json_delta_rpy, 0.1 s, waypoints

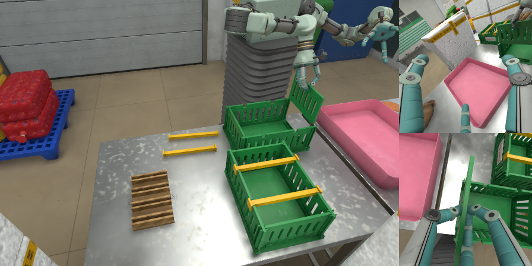R 548 -128 256, 51 -8 -86, -45 -87 -19, 2, tips 0 -13 145, 8 2 146, 0 5 141. L 521 285 357, 73 -62 -29, -64 -77 2, 142, tips 0 82 147, 71 -41 147, -71 -41 147. Base. Camera 1189 -857 776, -70 27 -67, 37 93 -1

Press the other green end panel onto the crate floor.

{"right": {"position": {"x": -0.2, "y": -0.2, "z": -21.0}, "rotation": {"roll": -0.4, "pitch": 0.2, "yaw": 0.7}, "grip": 0.27, "thumb": {"thumb_x": -1.0, "thumb_y": 32.0, "thumb_z": -23.0}, "index": {"index_x": -35.0, "index_y": -19.0, "index_z": -34.0}, "middle": {"middle_x": 24.0, "middle_y": -25.0, "middle_z": -33.0}}, "left": {"position": {"x": 0.0, "y": 0.1, "z": 0.0}, "rotation": {"roll": 0.1, "pitch": 0.0, "yaw": 0.0}}, "base": {"forward": -0.1, "left": -0.1, "turn_left": 0.0}}
